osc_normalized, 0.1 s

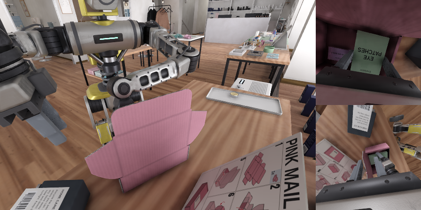R 505 -202 1046, -2 21 -98, -100 0 2, 33. L 452 -50 859, 24 0 -97, 1 -100 0, 82. Base. Camera 787 -127 1231, -76 39 -52, 47 88 -3

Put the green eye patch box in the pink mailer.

[0.000, 0.000, 0.000, 0.000, 0.000, 0.000, 0.40, 0.000, 0.000, -0.116, 0.000, 0.000, 0.000, -0.48, 0.000, 0.000, 0.000]
